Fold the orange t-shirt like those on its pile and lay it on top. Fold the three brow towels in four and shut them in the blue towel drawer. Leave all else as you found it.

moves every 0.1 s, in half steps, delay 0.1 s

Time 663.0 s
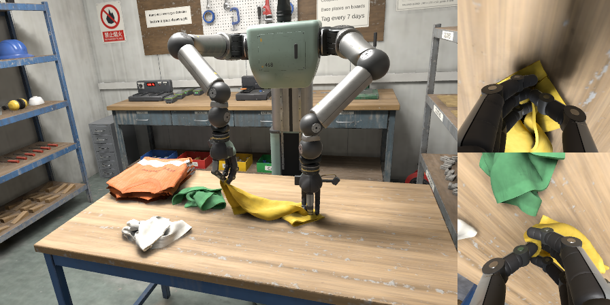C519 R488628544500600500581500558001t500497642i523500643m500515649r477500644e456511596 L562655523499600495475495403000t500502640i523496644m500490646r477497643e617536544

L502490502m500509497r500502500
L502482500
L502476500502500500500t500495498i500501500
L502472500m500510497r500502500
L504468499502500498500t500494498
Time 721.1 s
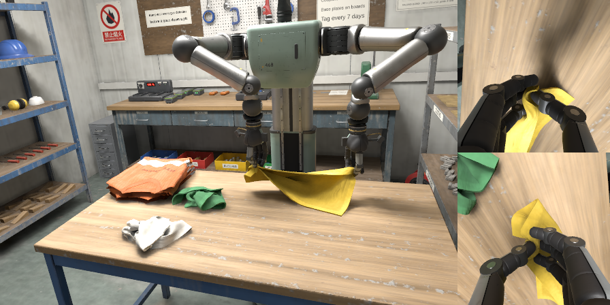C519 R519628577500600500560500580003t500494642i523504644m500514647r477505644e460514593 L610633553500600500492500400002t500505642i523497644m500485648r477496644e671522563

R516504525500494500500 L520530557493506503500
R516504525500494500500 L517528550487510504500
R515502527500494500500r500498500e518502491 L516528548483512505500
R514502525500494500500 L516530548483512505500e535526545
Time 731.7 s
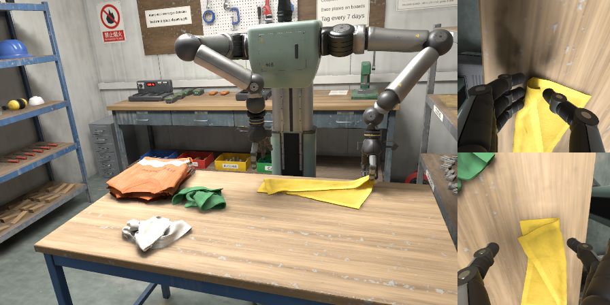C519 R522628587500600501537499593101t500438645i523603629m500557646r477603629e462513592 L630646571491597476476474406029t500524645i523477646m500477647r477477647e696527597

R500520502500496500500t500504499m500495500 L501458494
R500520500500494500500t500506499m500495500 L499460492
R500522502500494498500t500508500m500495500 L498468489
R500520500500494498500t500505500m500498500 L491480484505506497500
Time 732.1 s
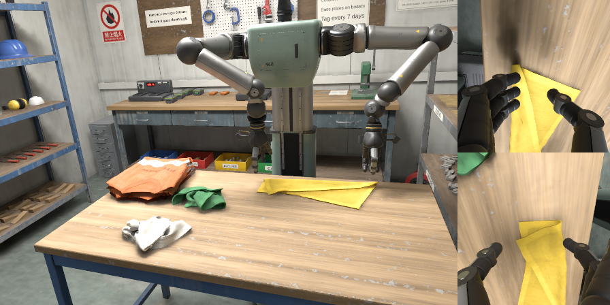C519 R522633587500600501533499594089t500444645i523603629m500551646r477603629e464516591 L631638569491597476476474406039t500529645i523472646m500472647r477472647e698524601

R500520500500494500500t500503501i500498502m500491500r500498502 L480492474511516494500i500501500r500501500
R500520500500496500500t500498500i500500501m500498500r500499500 L464498461516522491500
R500520500500496500500t500501500m500495500 L452500451516522491500
R498518500500494500500t500505499m500496500 L443500447516522491500
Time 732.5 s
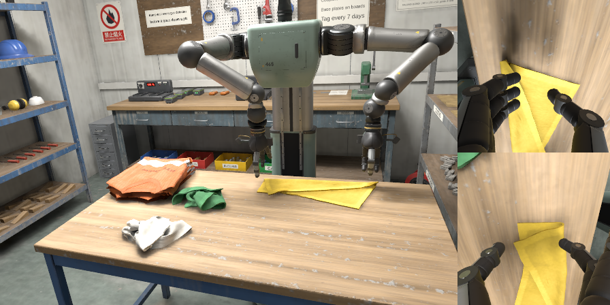C519 R523638586501600502530498596081t500447645i523603629m500545646r477601630e464519590 L625637562493599485464483408040t500530645i523472646m500472647r477473647e694526592

R500518502500494500500t500509500m500495500 L441500447516522491500t500499500m500501500e423514397
R501516504500494500500t500512500i500501499m500495500 L444500451516522491500
R501516504500494500500t500502500m500496500 L453500457516522491500
R500514502t500504500i500499500m500489499r500503498 L463506469511516494500
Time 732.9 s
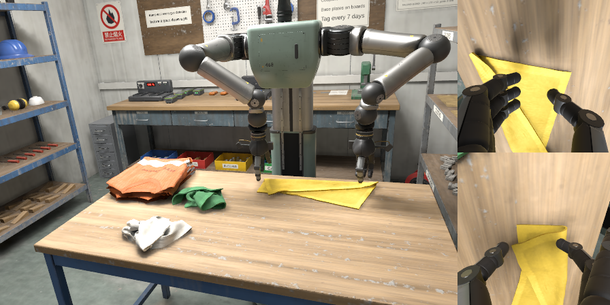C519 R523642586500600502525498597068t500455645i523601631m500541646r477598633e465522590 L614638551499600498448497415039t500529645i523473646m500473647r477473647e679530570

R500514500498496500500t500497500i500501498m500498500r500505496 L474512477
R502512502500494498500t500502500m500497500 L481518482
R502512502500494498500t500505500m500497501e495516503 L484522485
R500510502500494500500t500509500m500495501e497520504 L484526485
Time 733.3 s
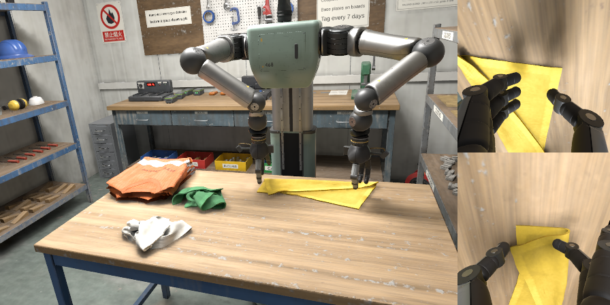C519 R523645586501600503521497598063t500455645i523598633m500536646r477601630e466525590 L609641545500600501444501417038t500529645i523473646m500473647r477473647e670532562

R498510502t500511500m500495500e502512500 L486528485
R498508502500496500500t500512500m500495500 L488524490
R500506502500494500500t500502500m500495499r500501499 L491518494
Rt500506498i500502498m500487497r500499501 L494510497
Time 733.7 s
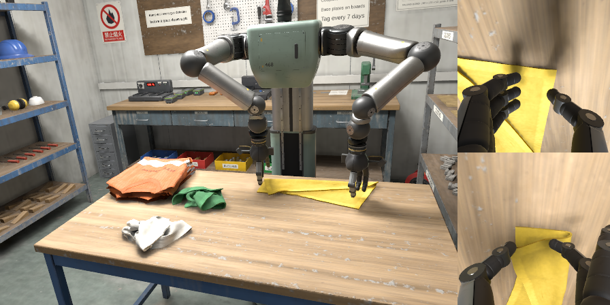C519 R523648586501600503518497598046t500466645i523598633m500530647r477602630e466527590 L606647542500600501444501417038t500529645i523473646m500473647r477473647e665534559

R500500502t500502500i500505496m500499500r500501499
Rt500505500m500501501
Rt500506499i500504496m500495499r500501499
Rt500500501i500503497m500502500r500502498
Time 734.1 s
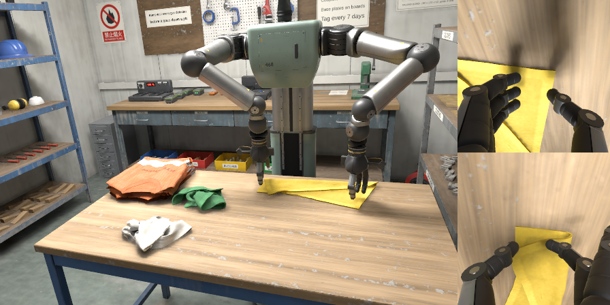C519 R523648586500600503516497599039t500469645i523600631m500526646r477601631e467527590 L606648541500600501444501417038t500529645i523473646m500473647r477473647e664535559

R500504502t500501500i500503497m500502500 L500502502
R500510502i500503498e493518505 L500510502
R499518504498502500500e490530508 L500518502
R499524504i500503497e492534509 L500522502
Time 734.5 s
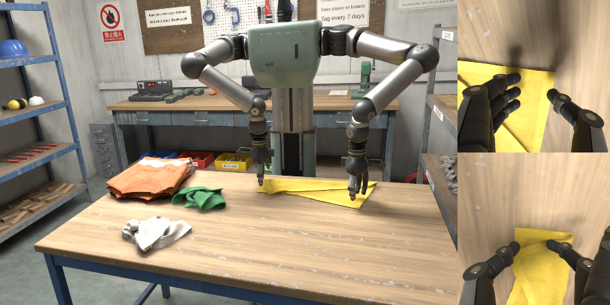C519 R523649586500600503517497599038t500470645i523601631m500526646r477601631e466529590 L606650541500600501444501417038t500529645i523473646m500473647r477473647e664536559

R501526504498502500500e499532506 L497524504
R501526504i500501499 L497526504
R501522504500502500500 L500522502
R502516502500504500500 L500514502
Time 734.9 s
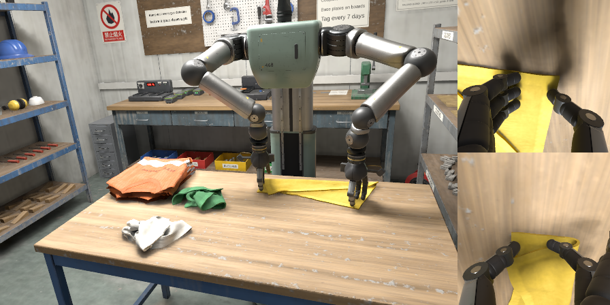C519 R524655586501600502518498598039t500471645i523602629m500527646r477601631e466536591 L606655541501600501444501417038t500529645i523473646m500473647r477473647e662539558

R500508502 L500508502
hold
Rm500500501
R500502502500500500500t500502500m500499500r500502498 Lt500498500i500502500m500502500r500502500
